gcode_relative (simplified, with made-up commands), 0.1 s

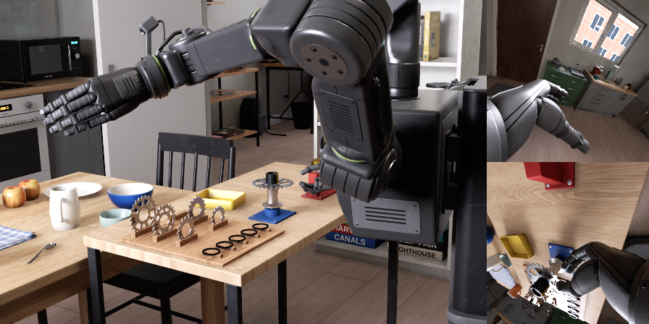R 407 -500 95, 81 58 -1, 6 -11 -99, 22, tips 13 22 104, 20 56 105, 5 57 105, -8 34 55, -18 33 50. L 449 405 425, 89 4 -45, 4 -100 0, 81, tips 13 10 103, 18 -89 104, 3 -89 105, -11 -90 102, -24 -88 86. Base. Camera -186 1182 567, 41 -88 -23, -91 -41 -3

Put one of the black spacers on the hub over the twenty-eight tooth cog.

T1 G91 G1 X-0.4 Y2.0 Z2.0 A-5.0 B-2.6 C3.5 S48.7
T1 M100 (thumb) 0.0 -3.5 0.1
T1 M100 (index) 0.0 4.2 0.0
T1 M100 (middle) 0.0 3.7 0.0
